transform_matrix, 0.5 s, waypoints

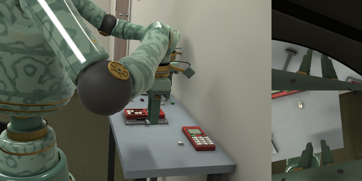R 358 -208 879, 1 -1 -100, 1 -100 1, 20. L 515 191 833, 7 1 -100, 13 -99 0, 22. Base. Camera 160 -924 1196, 19 93 -31, 98 -18 6
right matrix: 1.000 0.011 0.008 0.358 0.011 -1.000 -0.006 -0.208 0.008 0.006 -1.000 0.879; gripper: 0.020
left matrix: 0.989 0.133 0.070 0.515 0.132 -0.991 0.008 0.191 0.070 0.001 -0.998 0.833; gripper: 0.022
base: 0.000 0.000 0.000

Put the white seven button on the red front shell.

left matrix: 0.989 0.132 0.070 0.516 0.131 -0.991 0.008 0.190 0.070 0.001 -0.998 0.799
